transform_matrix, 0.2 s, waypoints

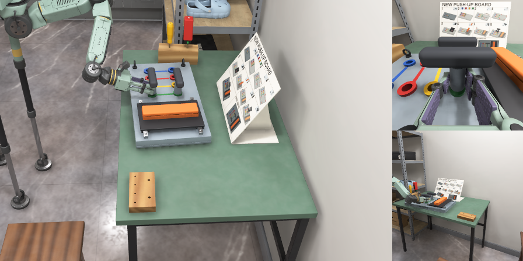R 825 -103 86, 89 31 -33, 33 -94 0, 32. Base. Camera 1213 -1661 1197, -9 76 -64, 98 17 6
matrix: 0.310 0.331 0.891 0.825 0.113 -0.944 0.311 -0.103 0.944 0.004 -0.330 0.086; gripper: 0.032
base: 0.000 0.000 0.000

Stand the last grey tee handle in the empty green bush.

matrix: 0.318 0.336 0.887 0.824 0.114 -0.942 0.316 -0.102 0.941 0.001 -0.338 0.078; gripper: 0.022
base: 0.001 0.000 0.000
